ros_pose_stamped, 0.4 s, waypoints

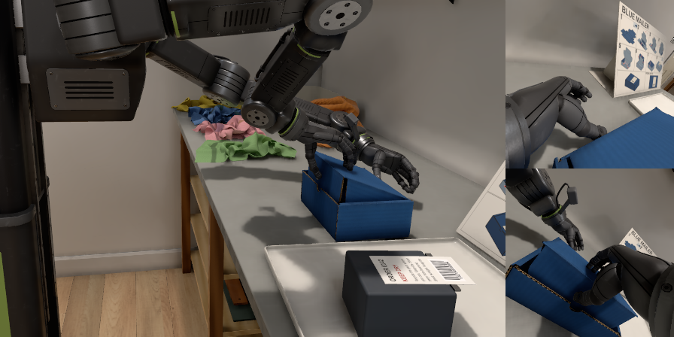R 493 11 103, 34 0 -94, 94 -2 34, 48, tips 14 8 104, 18 68 105, 3 70 105, -10 66 102, -23 65 92. L 651 38 56, -14 -84 -53, -98 18 -1, 59, tips 13 -3 105, 18 -75 105, 3 -75 105, -11 -76 102, -23 -76 91. Base. Camera 120 -913 390, 21 94 -28, 98 -21 3
right_pose: {position: {x: 0.4927, y: 0.0114, z: 0.1032}, orientation: {x: 0.703, y: 0.689, z: 0.122, w: 0.124}}
right_gripper: {position: 0.0483}
right_thumb: {thumb_x: 0.0137, thumb_y: 0.0080, thumb_z: 0.1043}
right_index: {index_x: 0.0176, index_y: 0.0680, index_z: 0.1051}
right_middle: {middle_x: 0.0033, middle_y: 0.0699, middle_z: 0.1052}
right_ring: {ring_x: -0.0102, ring_y: 0.0659, ring_z: 0.1022}
right_little: {little_x: -0.0235, little_y: 0.0650, little_z: 0.0916}
left_pose: {position: {x: 0.6509, y: 0.0384, z: 0.0561}, orientation: {x: 0.559, y: -0.672, z: 0.316, w: 0.370}}
left_gripper: {position: 0.0594}
left_thumb: {thumb_x: 0.0129, thumb_y: -0.0033, thumb_z: 0.1046}
left_index: {index_x: 0.0178, index_y: -0.0753, index_z: 0.1054}
left_middle: {middle_x: 0.0033, middle_y: -0.0754, middle_z: 0.1050}
left_ring: {ring_x: -0.0108, ring_y: -0.0764, ring_z: 0.1019}
left_little: {little_x: -0.0230, little_y: -0.0761, little_z: 0.0913}
base: {forward: 0.0000, left: 0.0000, turn_left: 0.000}

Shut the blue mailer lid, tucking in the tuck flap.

right_pose: {position: {x: 0.4846, y: 0.0273, z: 0.0964}, orientation: {x: 0.712, y: 0.695, z: 0.069, w: 0.074}}
right_gripper: {position: 0.0344}
right_thumb: {thumb_x: 0.0138, thumb_y: 0.0181, thumb_z: 0.1040}
right_index: {index_x: 0.0176, index_y: 0.0649, index_z: 0.1051}
right_middle: {middle_x: 0.0033, middle_y: 0.0657, middle_z: 0.1052}
right_ring: {ring_x: -0.0102, ring_y: 0.0653, ring_z: 0.1020}
right_little: {little_x: -0.0235, little_y: 0.0649, little_z: 0.0916}
left_pose: {position: {x: 0.6502, y: 0.0379, z: 0.0561}, orientation: {x: 0.559, y: -0.671, z: 0.317, w: 0.370}}
left_gripper: {position: 0.0620}
left_thumb: {thumb_x: 0.0134, thumb_y: -0.0008, thumb_z: 0.1045}
left_index: {index_x: 0.0177, index_y: -0.0755, index_z: 0.1054}
left_little: {little_x: -0.0233, little_y: -0.0774, little_z: 0.0908}
base: {forward: -0.0001, left: 0.0000, turn_left: 0.000}
